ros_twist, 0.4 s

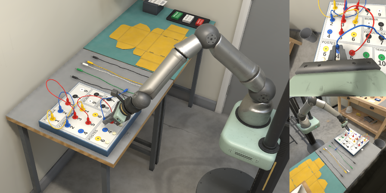R 607 384 106, 66 15 -74, 23 -97 0, 11. Camera 0 1363 1284, 30 -68 -67, -89 -45 6

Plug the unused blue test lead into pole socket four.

twist: {linear: {x: -0.007, y: 0.001, z: -0.062}, angular: {x: 0.04, y: -0.12, z: 0.00}}
gripper: {position: 0.000}
